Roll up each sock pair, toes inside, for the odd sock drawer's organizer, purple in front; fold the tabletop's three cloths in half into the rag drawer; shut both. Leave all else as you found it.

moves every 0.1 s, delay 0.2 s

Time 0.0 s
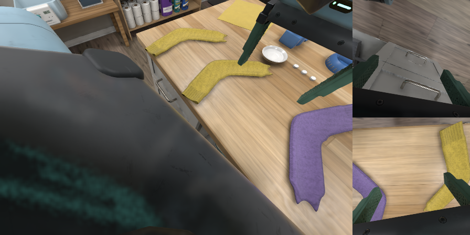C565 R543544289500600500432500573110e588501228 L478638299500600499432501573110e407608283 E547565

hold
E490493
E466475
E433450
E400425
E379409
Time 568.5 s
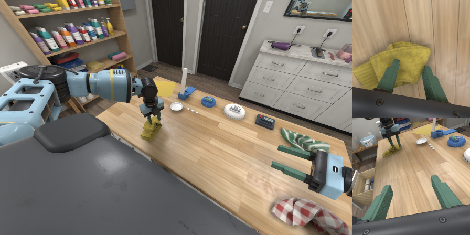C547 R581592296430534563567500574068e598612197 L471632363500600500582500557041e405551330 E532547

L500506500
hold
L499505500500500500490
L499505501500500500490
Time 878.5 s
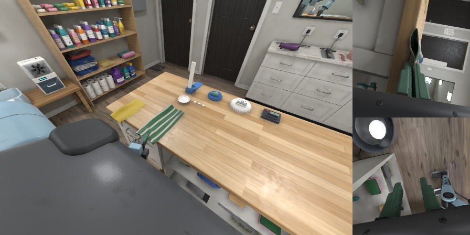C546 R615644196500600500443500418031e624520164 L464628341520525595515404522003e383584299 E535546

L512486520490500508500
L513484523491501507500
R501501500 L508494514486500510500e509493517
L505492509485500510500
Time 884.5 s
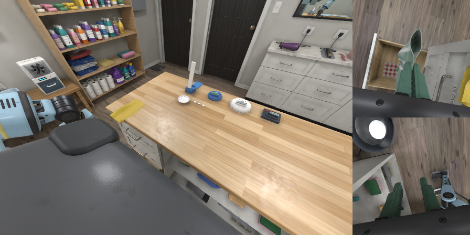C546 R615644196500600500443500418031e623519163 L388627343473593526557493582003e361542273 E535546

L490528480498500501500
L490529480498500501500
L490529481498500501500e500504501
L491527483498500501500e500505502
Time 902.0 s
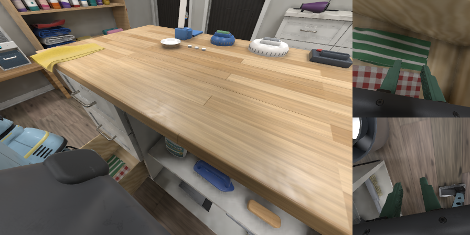C546 R598635171500600500443500418031e614508150 L386666320477591533556485581035e370542298 E535546

L495475484497500501500
L497482488498500501500e500480498
L498490493
hold
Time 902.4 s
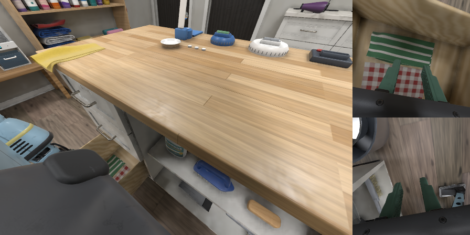C546 R598635171500600500443500418031e614508150 L384654312475592530557489582038e370529298 E535546

L500500500
hold
hold
R500498500 L500498500
R500494500e499494500 L500494500e500495500
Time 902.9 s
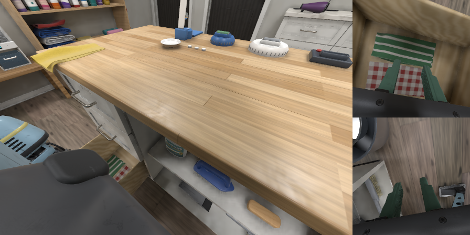C546 R598635171500600500443500418031e614509150 L383652311475592530557489582038e370529298 E535546

R500490500e499490499 L500490501e499491499
R501486500e499486499 L500486501e498488498
R500483500e499483499 L500484500e497485497
R500480500e498480499 L500480500e497481496
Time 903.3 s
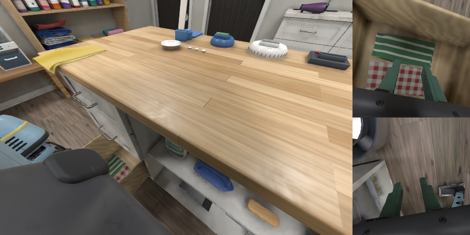C546 R598635172500600500443500418031e614508150 L384652312475592530557489582038e371528299 E535546

R500477500501500500500e497476501 L500477500501500500500e498478497
R501476500e497475501 L500476500e498477497
R500477500e498477499 L500477500500500500500e497478496
R500479500e499479498 L501479500e496480495
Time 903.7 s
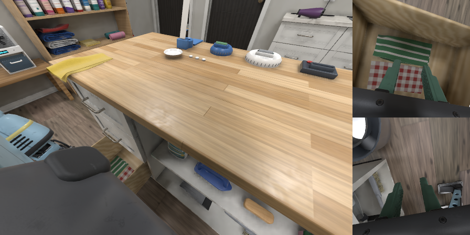C546 R600636174500600500443501418031e615508153 L386652315475592530557489582038e372529300 E535546

R500478500e498479499 L500478500e496480495
R500478501e498478500 L500478500e496480495
R500479500e498479500 L500479500e497480496
R500481500e499481500 L500481500e497482497
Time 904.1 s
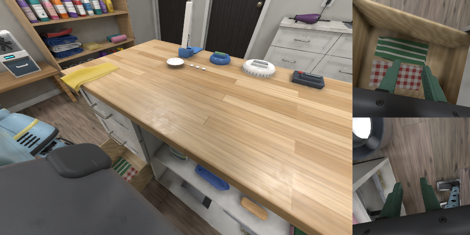C546 R603637178500600501443501418031e616508156 L388653319475592530557489582038e372530301 E535546

R501480500e499480500 L500481500e497482496
R501479500e498478500 L500479500e497480496
R500481500e499481499 L500481501e498482497
R499481500e499481500 L500480500e498481497
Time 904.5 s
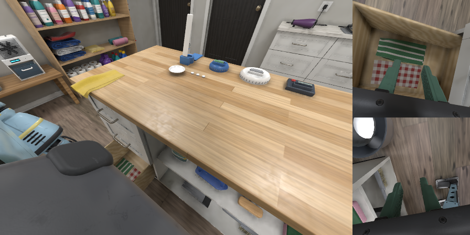C546 R605638181500600501443501418031e617509159 L390655321475592530557489582038e373532302 E535546

R500478500e498478501 L500478500e498479497
R500479500e498478501 L500479501e498480497
R500480501e498480501 L500481500e498482497
R500481500e499481501 L500481500e498482498
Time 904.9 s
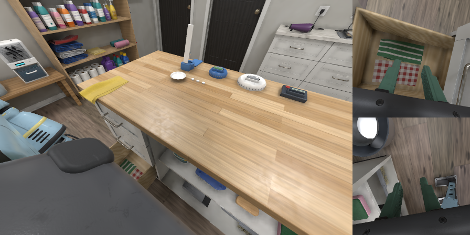C546 R606638183500600501443501418031e618509161 L392655324475592530557488582038e374533303 E535546

R500479500e499479501 L500479500e499479498
R501478500e498478501 L500478500e498479497
R501479500500500499500e498479501 L500479500e498480497
R500479500e498479502 L500479500e499480498
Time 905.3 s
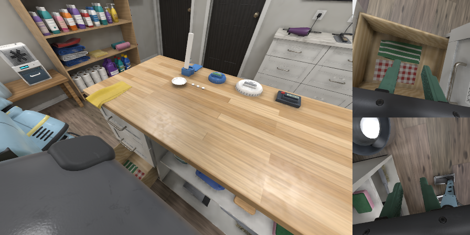C546 R608638185500600501443501418031e618509163 L393655326475592530557489582038e374533304 E535546

R500481501e499480501 L500480500e499481498
R500480501e499480501 L500480501e498481498
R500480500e499479500 L500480500e498481497
R500478500e498478501 L500479500e498480497
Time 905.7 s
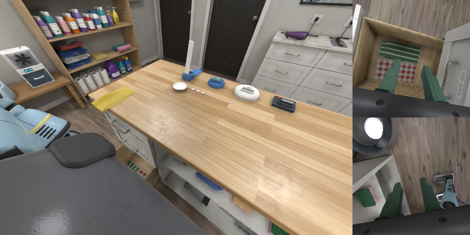C546 R609638187501600501443501418031e619510165 L394655327475592530557489582038e375534305 E535546

R500480500e498479500 L500480500e498481497
R500481500e498481500 L500481501e498482497
R500483500e499482500 L500483500e497484497
R501481500e499481501 L500481500e497483496
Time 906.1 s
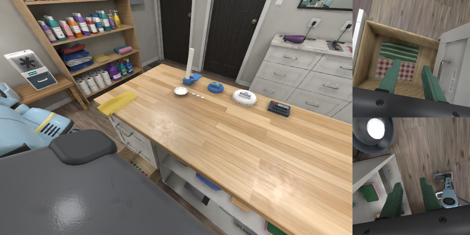C546 R610638189501600501443501418031e620510167 L396655330475592531557488581038e376535306 E535546

R500479500e498478501 L500479500e496481495
R500480500e498480500 L500480500e496483495
R499483499e499483500 L500484499e496486495
R499487499e500487499 L500487499e495490494
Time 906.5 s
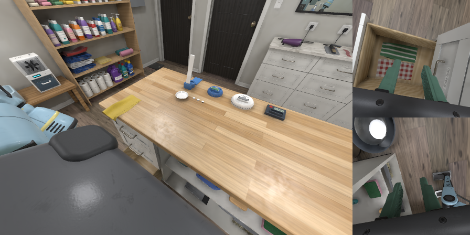C546 R613639192501600501443501418031e621511170 L398656333475592531557488581038e376537307 E535546

R500491500e501491499 L499490499e495493494
R499494499499500501500e501494501 L499494498
R499498499e500498502 L499498498499500501500
hold
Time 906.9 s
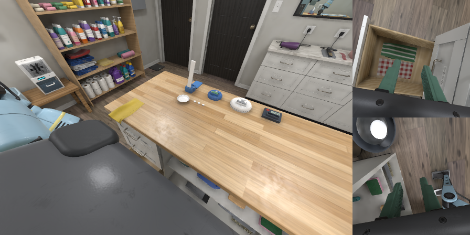C546 R615644196501600501443501418031e624515175 L401660337475592530557488582038e377543309 E535546

hold
hold
hold
L501499502502500498500
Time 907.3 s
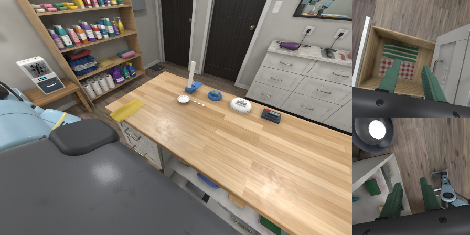C546 R615643196500600500443500418031e624515175 L401660336474592530557490582038e377543309 E535546

L501497504504501495500
L501495506507502492500
L501494507510502490500
L502493508512502488500
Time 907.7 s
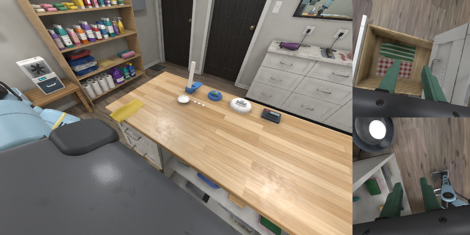C546 R615643196500600500443500418031e624515175 L401660337477592532557485581038e377541309 E535546

L502492509512502486500
L502492509512502486500
L502491509512502487500
L503491509512503487500
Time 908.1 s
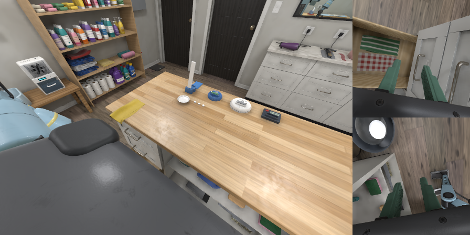C546 R615643196500600500443500418031e624515175 L401656341496587549554460574038e377536307 E535546

L502491509513503486500
L502491508513502486500
L502490508512502486503
L503490509512503487500
